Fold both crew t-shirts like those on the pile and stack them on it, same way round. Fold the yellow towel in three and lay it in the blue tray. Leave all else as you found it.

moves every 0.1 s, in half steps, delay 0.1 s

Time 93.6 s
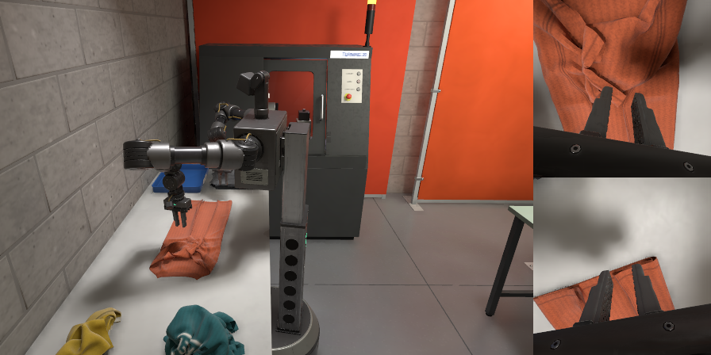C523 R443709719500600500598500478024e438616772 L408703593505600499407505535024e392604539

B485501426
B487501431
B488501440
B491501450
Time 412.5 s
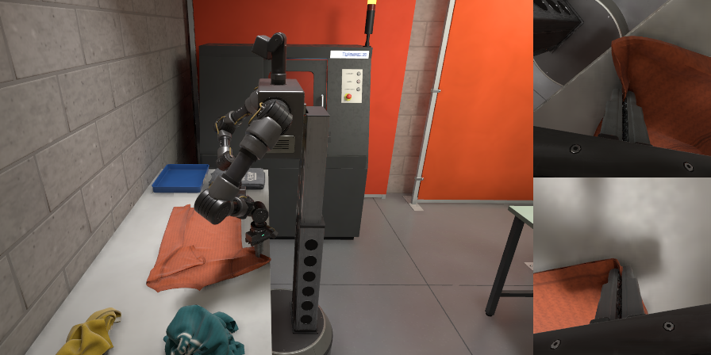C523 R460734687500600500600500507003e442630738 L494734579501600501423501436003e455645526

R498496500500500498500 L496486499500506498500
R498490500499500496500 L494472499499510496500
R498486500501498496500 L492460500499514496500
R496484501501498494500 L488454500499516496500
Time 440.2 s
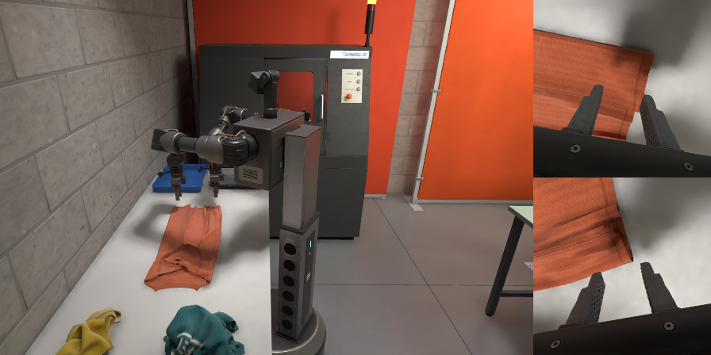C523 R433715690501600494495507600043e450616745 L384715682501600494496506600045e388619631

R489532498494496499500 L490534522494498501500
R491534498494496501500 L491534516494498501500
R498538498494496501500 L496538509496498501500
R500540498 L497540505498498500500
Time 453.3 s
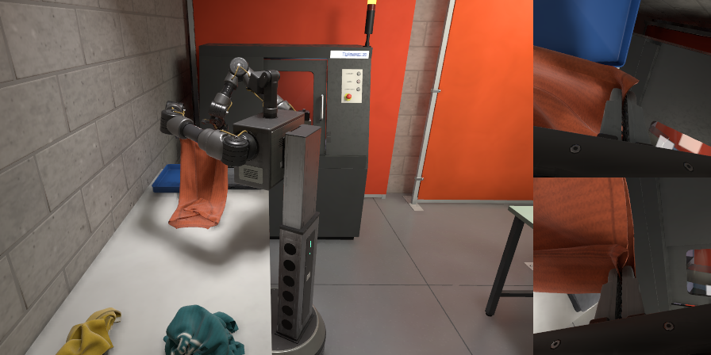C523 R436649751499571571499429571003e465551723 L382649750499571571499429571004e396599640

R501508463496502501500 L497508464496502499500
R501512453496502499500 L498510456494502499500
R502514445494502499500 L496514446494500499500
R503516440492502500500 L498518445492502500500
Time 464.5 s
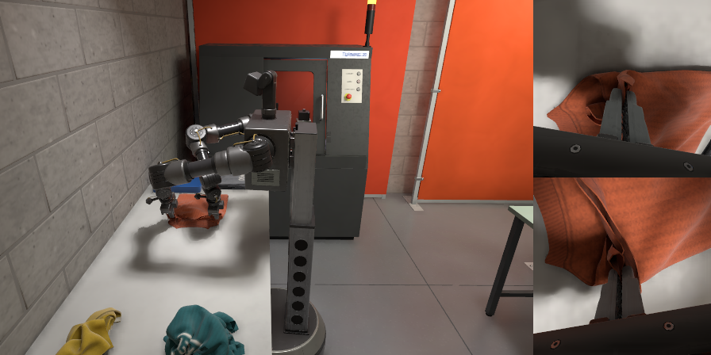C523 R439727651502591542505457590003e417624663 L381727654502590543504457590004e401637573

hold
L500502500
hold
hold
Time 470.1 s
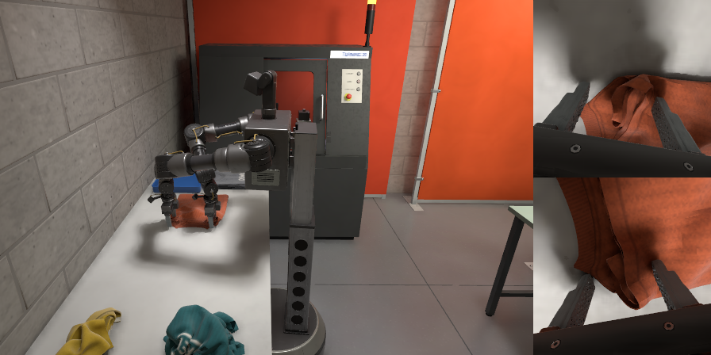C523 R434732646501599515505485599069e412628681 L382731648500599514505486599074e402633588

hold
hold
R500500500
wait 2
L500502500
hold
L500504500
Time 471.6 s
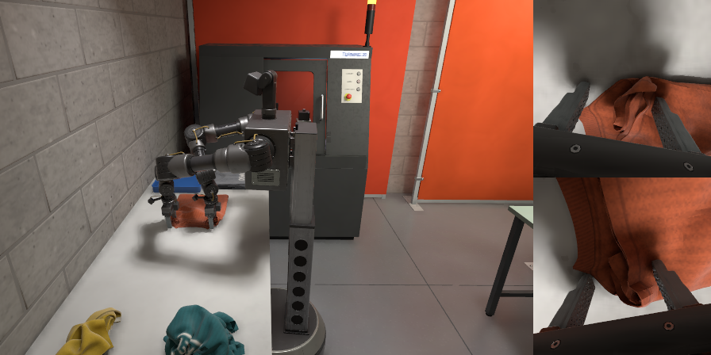C523 R434733647501599515505485599069e412629681 L382733648500599514505486599074e402634588

R501500504 L501504506
R499502506502500502500 L502504510504500499500
R500502508504498501497 L503504514506500499500
L502502512
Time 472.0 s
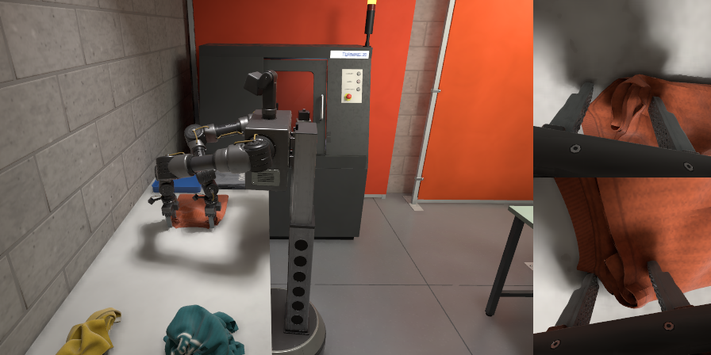C523 R434733647501599515505485599059e412629681 L382733648500599515505485599060e402634588

L501502508504500499500
hold
hold
hold
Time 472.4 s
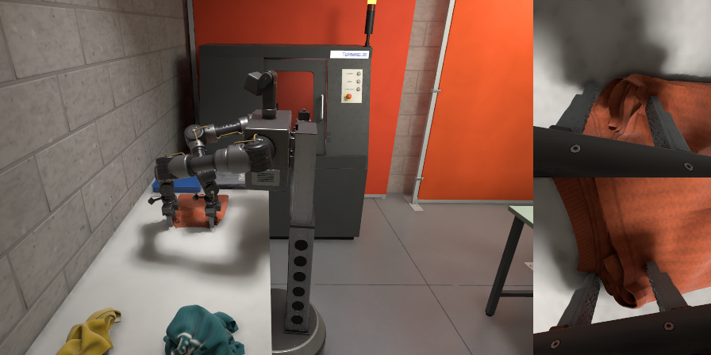C523 R434733648500599517504483598056e413629680 L382733649501599517505483598058e402635588

R501502504500500500490 L501504508504500499490
R501502506502502500500 L502504510506500499500
R500500510504502499500 L503504514508502499500
R500500510506500499500 L503502516508502499500
R500502508 L501502514508500500497
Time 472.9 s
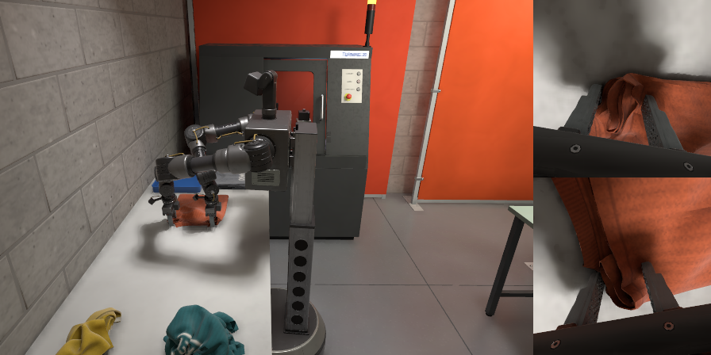C523 R435733649500598518505482598046e413629680 L382733650501598519505481598049e402635588

hold
L499502504502500500500
hold
hold
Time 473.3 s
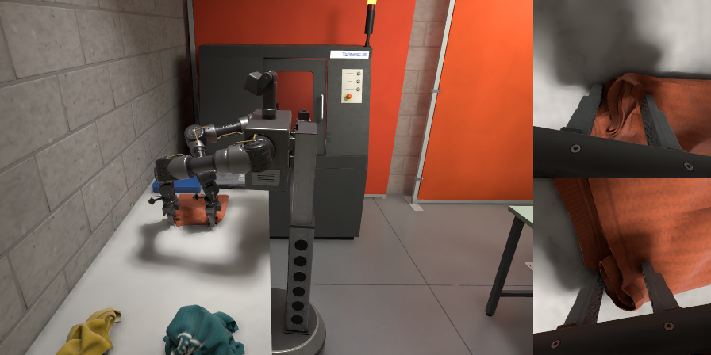C523 R435733649501598520505480598046e413629679 L383733652501598521505479598046e402636587

R498500502500502500490 L499502504502500502490
R499500504504502499500 L499504506504500501500
R499502506506500499500 L499504504504500501500
R501502504506500499500 L499502504506500501500
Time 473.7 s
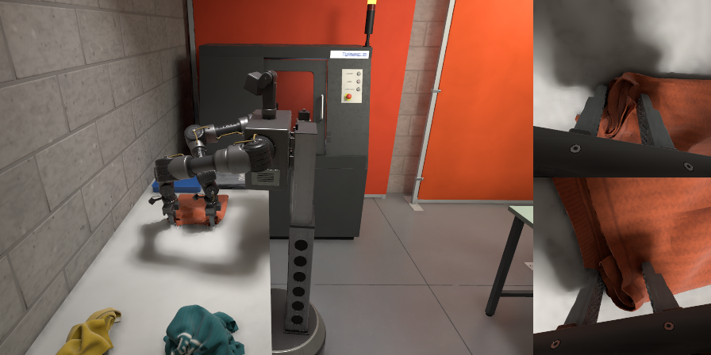C523 R435733650501598520505480598046e413629679 L382733652501597522505478597036e402636586

R501502506506500499500 L499504506506500501500
L499504504
L499504504502500500500
R498500502
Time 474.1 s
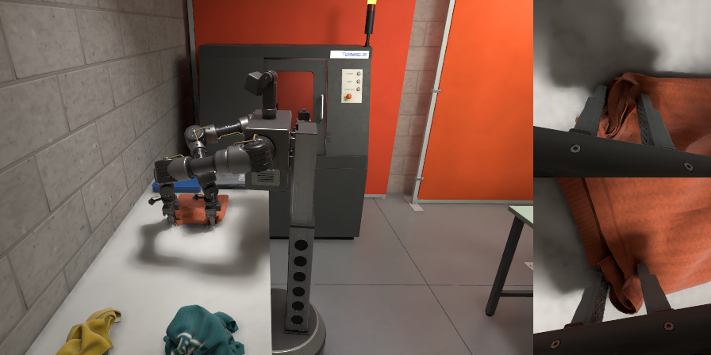C523 R435733650501597524505476597036e413629677 L382732653501597525505475597037e402636585

hold
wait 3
R498502502504500499492 L499504506504500501491
R499502504506500499500 L500504508508500500500
R499502506510498500500 L498504511510500500500
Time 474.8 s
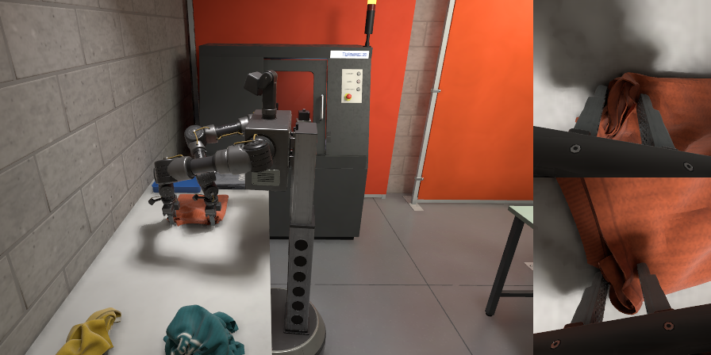C523 R435733651502597525505475597036e413629677 L382732653501597525505475597037e402636584

R499502506510498500500 L497504507510500500500
R501502504508500500500 L497504507510500500500
R499502504504500499500 L499504504
hold
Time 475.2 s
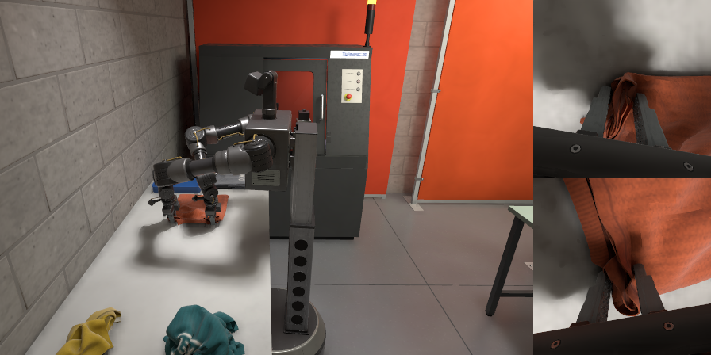C523 R435733651501595530505470595028e414629674 L382732654501595532505468595028e402638581

hold
R499502504502500500491 L499506504502500500492
R499502506506500499500 L499504506506500501500
R501502508510500500500 L500504508510500500500
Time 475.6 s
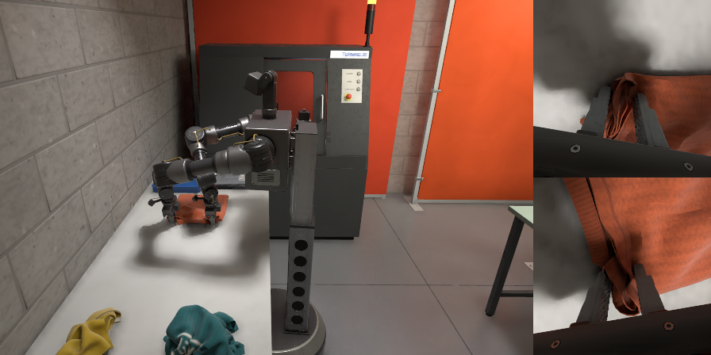C523 R435733652502595531504469595028e414629673 L382732654502595532505468594028e402638581

R502502510514500499500 L499502504512498500500
R501500506512500500500 L499504504514498499500
hold
R499500504504500499500
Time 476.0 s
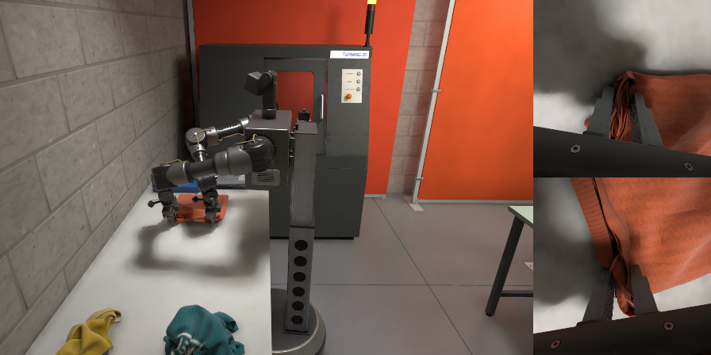C523 R435732653502593538504462592020e416630669 L382732655501592539504461592021e402640576

hold
hold
hold
hold
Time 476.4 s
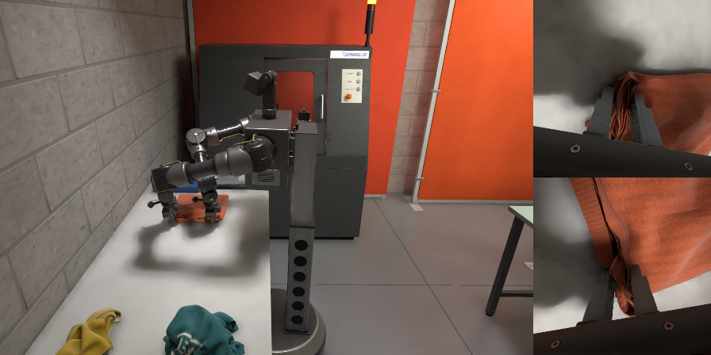C523 R435732653502592540504460592020e416630668 L382732655502591541504459591021e402640575

R498502500500500500490 L499506506502500500490
R498502500500500500490 L499506506502500500490
R500502500500500500490 L499506506502500500490
R500500500500500500494 L500506500500500500493
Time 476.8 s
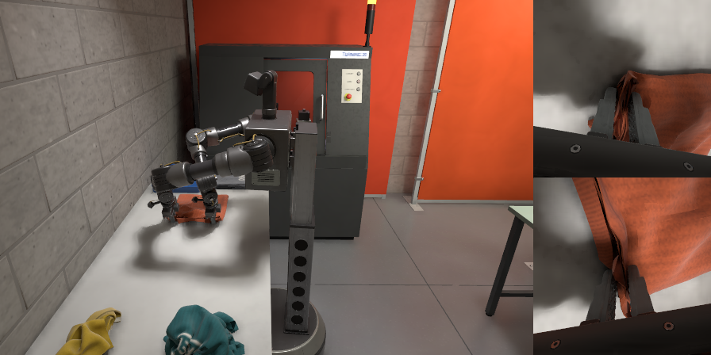C523 R435732653502592540504460592012e416630668 L382732655502591541504459591014e402641575

R500502500500500500494 L500506498498500500493
R500502500498500500495 L500506498498500500493
L500506498498500500495
L500508498498500500495
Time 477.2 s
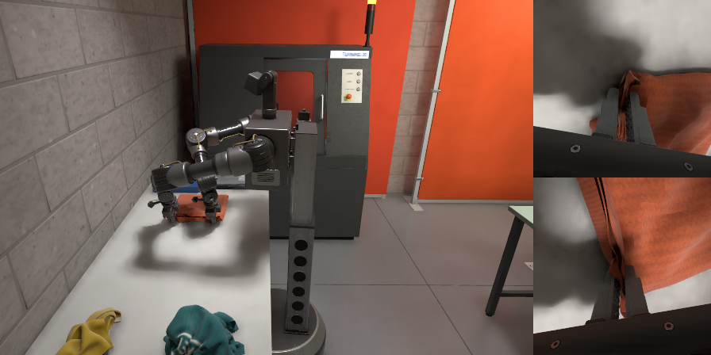C523 R435732653502592540504460592008e416630668 L382732656502591542504458591010e402641576

L500508498498500500495
hold
hold
L499508496
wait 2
R498496502 L500498498
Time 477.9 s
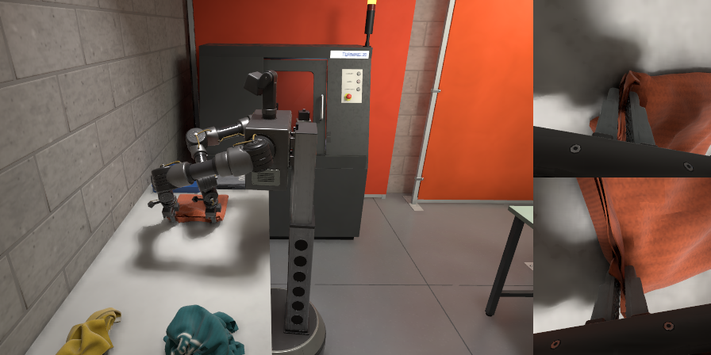C523 R435732653502592540504460592008e416630668 L382732656501591542504458591010e402641575

R499484504 L500488500496500499500
R497472507498502498500 L499474504494502499500
R500462510 L500462508494502499500
R498452513496502501500e488448514 L498452513494502499500
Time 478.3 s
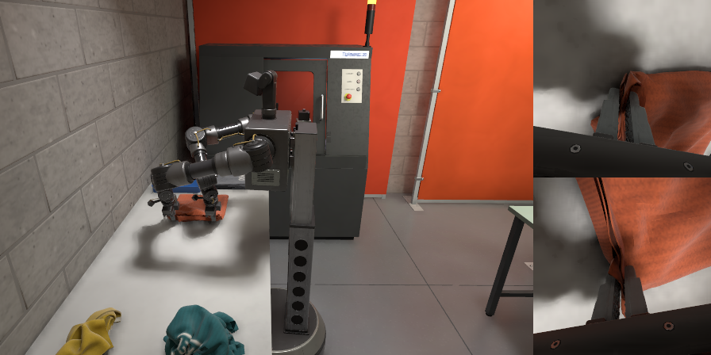C523 R435728654502592539505461592007e415626671 L382729656502592540505460591009e401637577

R501448514496500501500e491430508 L499446514494500499500
R501444514496500501500 L501444516492500500500
R501446514496500499500 L501444516492500500500
R501448516494500499500 L501448516492500500500
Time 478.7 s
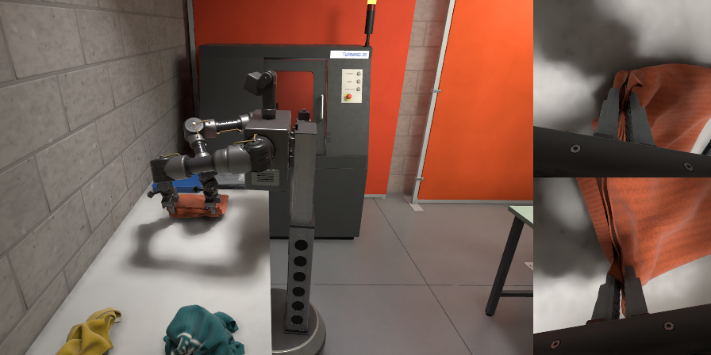C523 R434720656502593537505463593007e413616672 L382720658502593537505463593009e400631580

R499448518494500499500 L497448519494500501500
R499448518492500500500 L498446521494500501500
R501448518494500499500 L500448520492500500500
R501448518494500499500e500438535 L500446520492500500500
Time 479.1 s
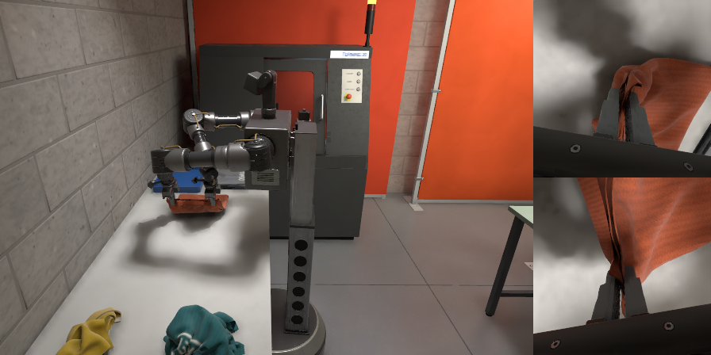C523 R434710659502595532505468595007e412608680 L382710662502595532505468595009e400624584

R501448518494500501500e506426523 L500448520492500500500
R499446518492500501500e508426533 L502448520492500501500
R501446518492500500500e509438539 L500446520492500501500
R501448518494500499500e507448546 L501448518492500501500
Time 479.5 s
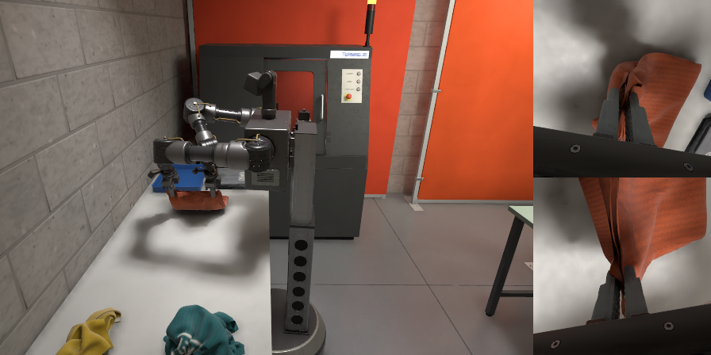C523 R434700663501596528505472596007e412595686 L382700666502596527505473596009e401616591

R502448520494500499500 L499446516492500500500
R501448518494500499500 L501448514492498500500
R501446518492500500500 L500446512492498500500
R499444518492498500500 L500446510492496500500
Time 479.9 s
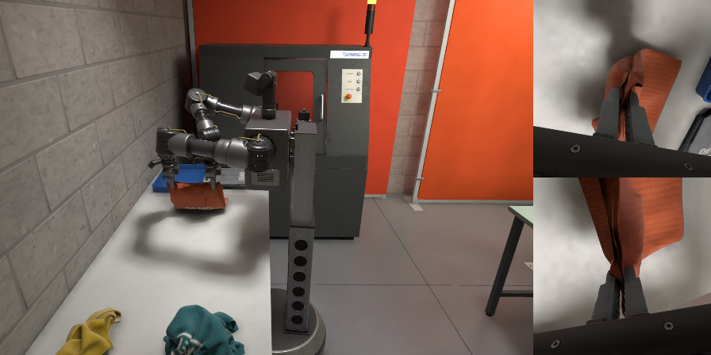C523 R435690666502597523505477597007e414585695 L382690669502597522505478597009e402609598

R502444520492496500500 L500442510492496500500
R502444520494494499500 L502442510492494500500e520446531
R502442520494494499500 L502440510492494501500e522442532
R502442520492494500500 L501442506492494501500e524442532
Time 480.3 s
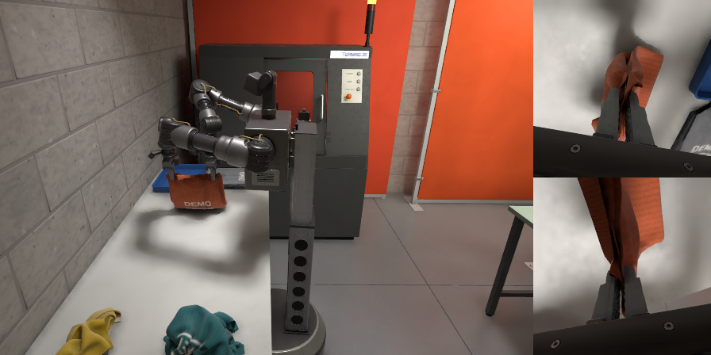C523 R435679670501598518502482598007e418576705 L382680671501598518502482598009e405600604

R504442520492494500500 L501442506492494500500e529444533
R504444520492494500500 L501444506492494500500e531446535
R501446518492494501500 L501444506492494500500e533448536
R501448514492494500500 L501448504490494500500e535456534
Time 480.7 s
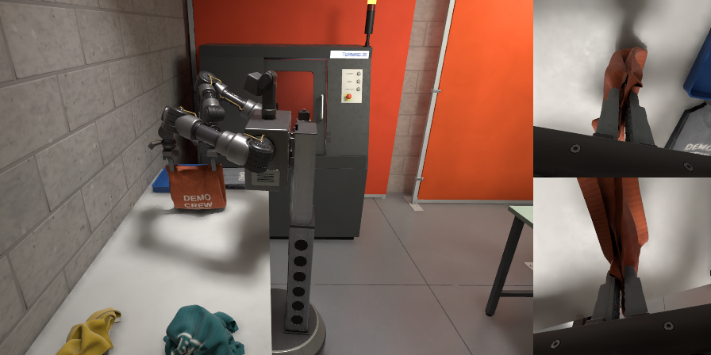C523 R435668674501599513498487599007e424567716 L382669672501599513498487599009e410589609

R502452510494494499500 L502452502492494500500e533460533
R500456508494490499500 L502458500492490500500e529468527
R499460506494484499500 L503460495494484499500e525464516
R499462504496478499500 L506462487494476499500e517470503
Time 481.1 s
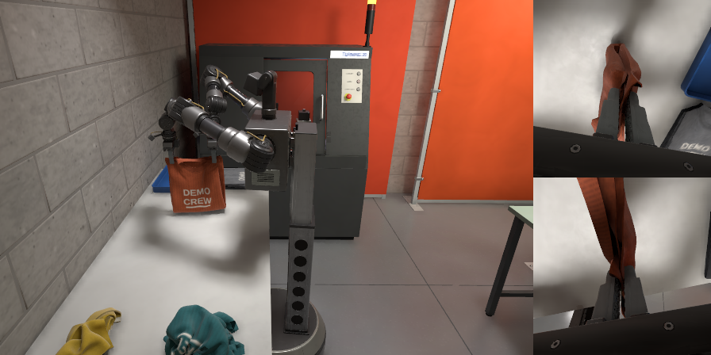C523 R435659676500600508494492599007e431561726 L383659673500600507494493600009e416581615

R498464502496472499500 L506462477496472499500e507466484
R496464501498470498500 L507462464496470499500e502462469
R494464501498470498500 L510462455496470499500e500458457
R494464501498470498500 L515464448496468499500e499456449
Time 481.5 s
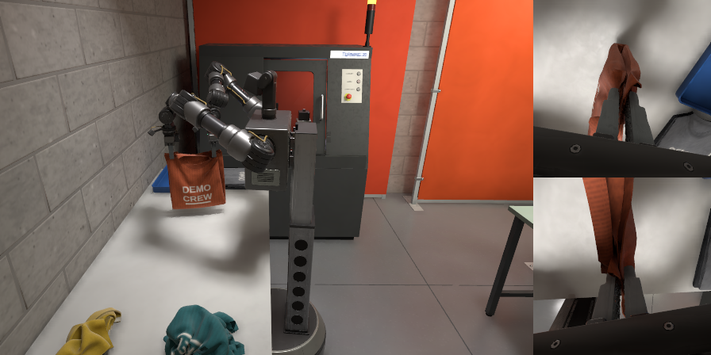C523 R435652677500600505477495597007e436557731 L384652669500600504477496597009e418575613

R494466501496468499500 L516466444498468498500e495458442
R492470501496468499500 L517468440498470498500e497456440
R490472502498470498500 L516470436496470499500e498460437
R490476502498470498500 L518474435495468497500e497468440
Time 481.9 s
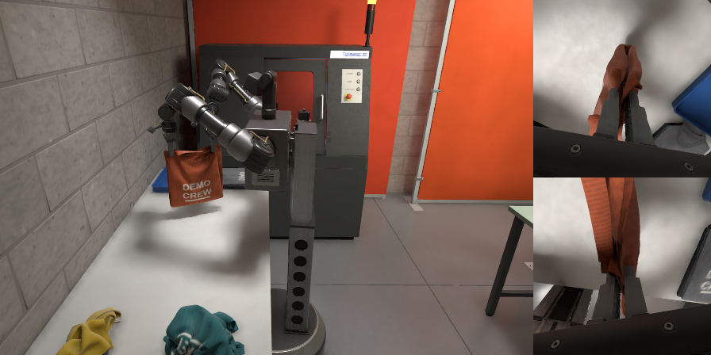C523 R433645677500600502458498591007e440555735 L386646659499600503458497591009e418566602

R490478500498470498500 L519478437495468497500e499472441
R490482500498468500500 L519482439498468498500e502472445
R490486500498468500500 L520486443498470498500e504474446
R489492498498468500500 L521490449498470498500
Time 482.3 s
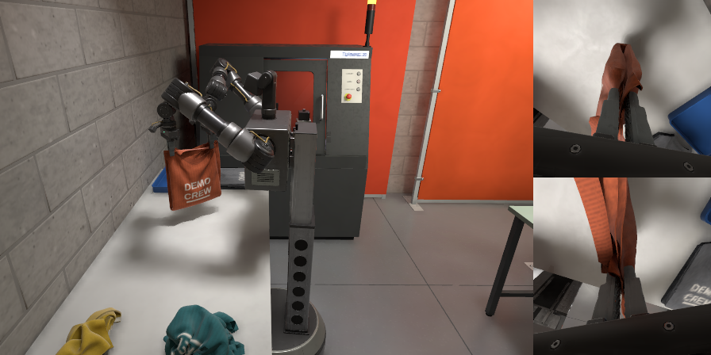C523 R431641678500600501441499581007e442554737 L390641647500600500441500580009e417560591

R489494498498470498500 L522494453498470498500
R487496496500468500500 L521494457498468500500e500488455
R485496495500468500500 L521496457500468500500e506482454
R484498491500468500500 L525496459500468500500e506484454
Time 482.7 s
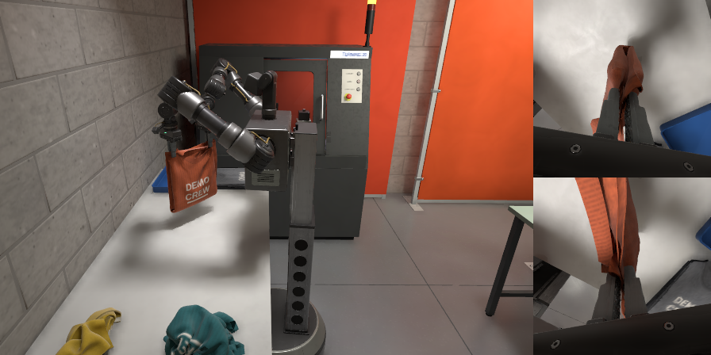C523 R429640677500600500426501567007e442554737 L394640638500600499426501567009e417558581

R484498489500470500500 L526498456500468498500e501492453
R481498487500470500500 L529496460500468498500
R479498486500468500500 L527496460500468500500
R479498484500468500500 L529496462500468500500
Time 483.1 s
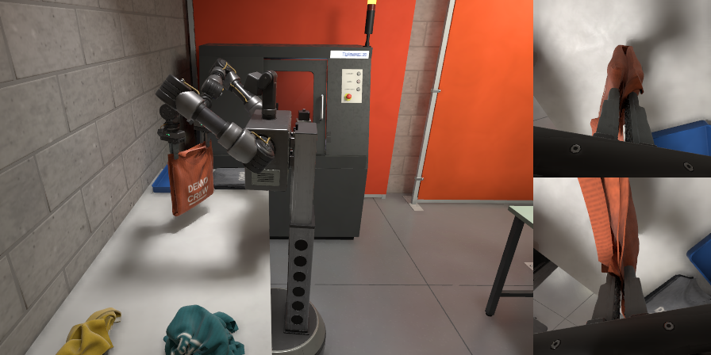C523 R426639675500600500414501550007e440554735 L398639630500600499413501550009e418556572

R478498482500468500500e494494479 L531498460500468500500
R478498482500470502500 L533498461500470498500
R476496480500470502500 L533498461500470498500
R476498480500470500500 L532496465498470500500
